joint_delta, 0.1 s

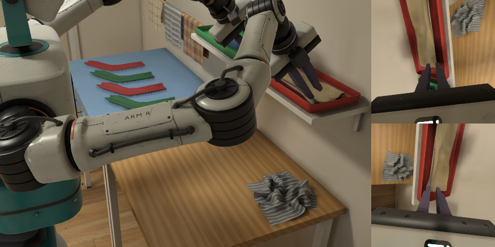R joints 103 22 -84 73 -109 76 -39, 690 -95 1132, 62 8 -78, 78 2 63, 16. L joints 114 26 -102 78 -100 68 -33, 681 130 1131, 63 -3 -77, -77 -2 -63, 16. Torso joints 370. Base. Camera 86 -823 1554, 31 81 -50, 93 -36 0

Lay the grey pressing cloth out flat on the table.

R512512506524508518509503 L516513506525507517507503 B500500500
